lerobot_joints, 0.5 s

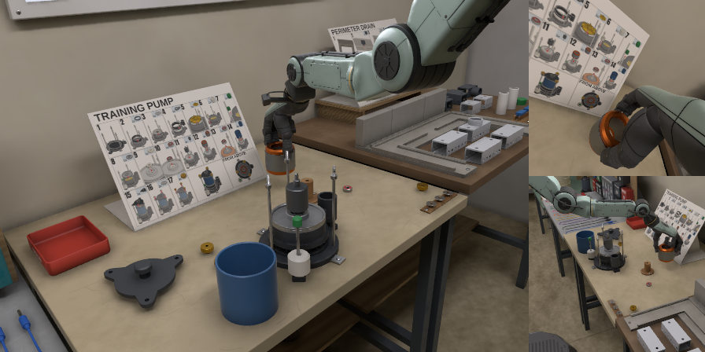R joints 9 35 50 -1 -49 3, 802 -100 110, 0 0 -100, 98 -20 0, 73, tips 20 11 149, 31 103 150, 8 103 150, -13 51 68. Torso joints 820. Base. Camera -97 508 516, 78 -48 -40, -54 -84 -6
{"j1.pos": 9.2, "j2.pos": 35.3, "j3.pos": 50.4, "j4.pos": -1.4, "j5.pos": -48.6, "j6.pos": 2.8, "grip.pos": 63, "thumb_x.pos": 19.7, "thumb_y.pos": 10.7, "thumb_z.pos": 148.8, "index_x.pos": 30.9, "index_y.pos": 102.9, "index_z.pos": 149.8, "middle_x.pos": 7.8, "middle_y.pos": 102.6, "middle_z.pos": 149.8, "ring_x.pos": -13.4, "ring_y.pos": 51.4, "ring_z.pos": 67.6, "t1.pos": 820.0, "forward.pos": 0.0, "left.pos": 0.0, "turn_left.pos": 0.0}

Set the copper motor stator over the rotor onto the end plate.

{"j1.pos": 8.4, "j2.pos": 26.9, "j3.pos": 78.8, "j4.pos": 0.9, "j5.pos": -68.9, "j6.pos": -1.3, "grip.pos": 50, "thumb_x.pos": 22.3, "thumb_y.pos": 50.3, "thumb_z.pos": 141.7, "index_x.pos": 28.9, "index_y.pos": 82.2, "index_z.pos": 147.9, "middle_x.pos": 7.7, "middle_y.pos": 83.1, "middle_z.pos": 145.9, "ring_x.pos": -13.4, "ring_y.pos": 50.6, "ring_z.pos": 68.0, "t1.pos": 820.4, "forward.pos": 0.0, "left.pos": 0.0, "turn_left.pos": 0.0}
